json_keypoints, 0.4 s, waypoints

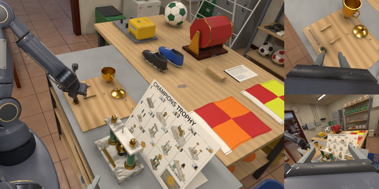R 283 -343 358, 75 66 -7, 65 -75 -12, 110. L 392 311 105, 34 42 -84, 78 -63 0, 44. Base. Camera 155 -562 876, 44 62 -65, 86 -50 10
{"right": {"points": [193.0, -422.7, 366.4, 240.3, -294.7, 365.8, 325.0, -392.0, 349.8]}, "left": {"points": [350.4, 260.6, 205.4, 416.4, 291.0, 104.6, 366.9, 331.1, 104.5]}, "base": [0.0, 0.0, 0.000]}

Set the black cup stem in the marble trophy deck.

{"right": {"points": [193.7, -422.5, 366.3, 241.0, -294.5, 365.7, 325.7, -391.9, 349.7]}, "left": {"points": [345.5, 273.1, 183.6, 400.6, 329.8, 87.9, 340.9, 351.9, 87.7]}}
